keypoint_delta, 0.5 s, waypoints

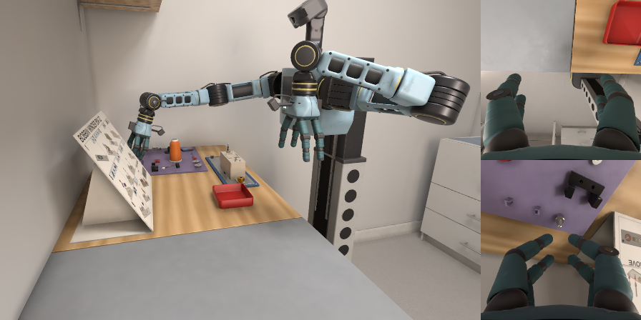R -416 330 1146, -29 94 -19, 56 0 -83, 21, tips 19 -19 131, 19 18 131, -19 19 131, -19 -19 131. L 153 187 725, 0 100 0, -31 0 95, 112, tips 19 66 131, 19 -66 131, -19 -66 131, -19 66 131. Base. Camera 406, 1 29 96, 100 -2 0

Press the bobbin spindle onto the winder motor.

R502534503503500496498499503t500500500i500500500m500501500r500500500 L500500500500500500500500500 B500500500
